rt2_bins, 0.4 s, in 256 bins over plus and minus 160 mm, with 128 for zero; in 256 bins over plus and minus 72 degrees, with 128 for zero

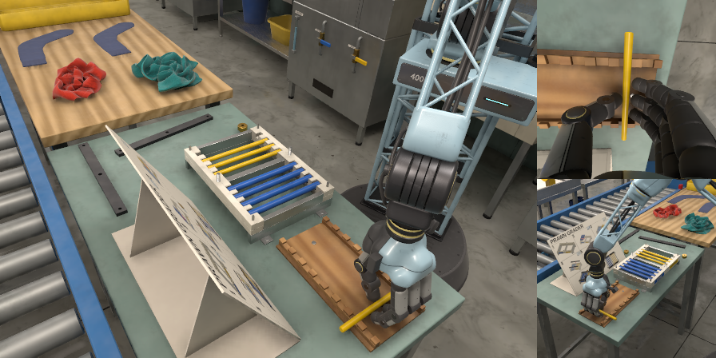R 746 132 794, 2 5 -100, 33 94 5, 13, tips 0 -19 176, 30 17 178, 0 17 178, -30 17 178. Base. Camera 1230 181 1415, -65 -43 -63, -59 81 5

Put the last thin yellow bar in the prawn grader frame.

0 128 128 128 128 128 128 247 128 132 128 128 124 128 128 125 128 128 124 128 128 128 128
